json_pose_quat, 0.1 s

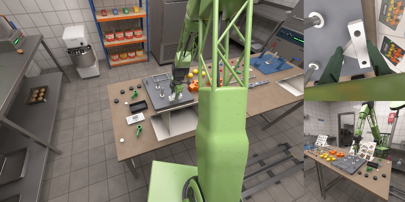R 660 122 83, 0 0 -100, -90 -44 0, 51. Base. Camera 16 205 772, 64 9 -77, 13 -99 0
{"arm": {"position": [0.660, 0.122, 0.083], "rotation": [0.002, -0.848, 0.529, 0.001], "gripper": 0.051}, "base": [0.000, 0.000, 0.000]}

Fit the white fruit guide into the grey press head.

{"arm": {"position": [0.661, 0.121, 0.069], "rotation": [0.002, -0.849, 0.529, 0.001], "gripper": 0.042}}
